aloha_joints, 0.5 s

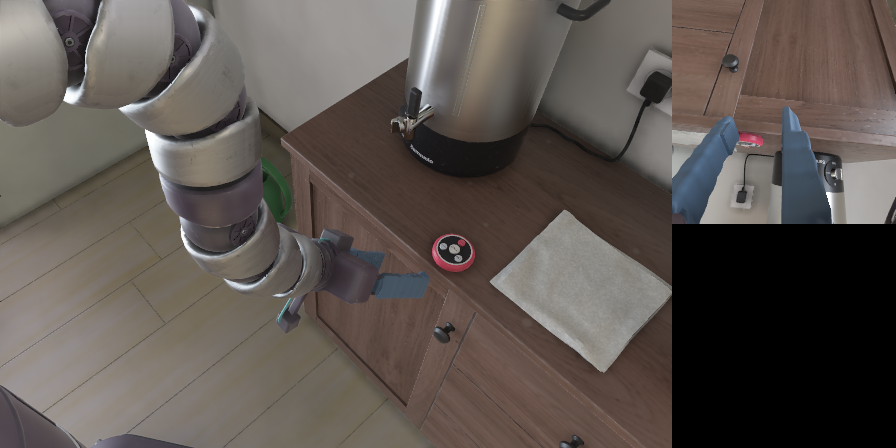R joints 50 20 -9 31 -5 -17 -6, 473 -426 795, 54 -43 -72, 43 88 -20, 68. Torso joints 239. Camera 9 -445 1553, 57 11 -82, 20 -98 1
[0.877, 0.355, -0.149, 0.550, -0.079, -0.303, -0.111, 0.59, 0.239]

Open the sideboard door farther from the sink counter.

[0.903, 0.492, -0.141, 0.496, 0.266, -0.412, -0.272, 0.50, 0.239]
